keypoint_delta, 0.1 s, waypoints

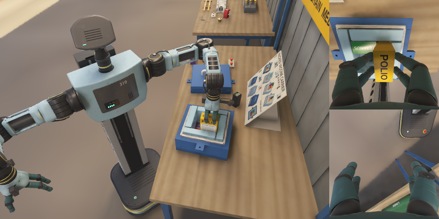R -568 728 344, 0 100 0, 85 0 53, 112, tips 19 -66 131, 19 66 131, -19 66 131, -19 -66 131. L 154 784 721, 0 100 0, -32 0 -95, 38, tips 19 27 131, 19 -28 131, -19 -27 131, -19 27 131. Base. Camera 991, -7 70 71, 100 10 0

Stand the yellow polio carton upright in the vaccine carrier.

R500500500 L500526499505499514496499488t500492498i500513497m500514497r500487497 B500499500
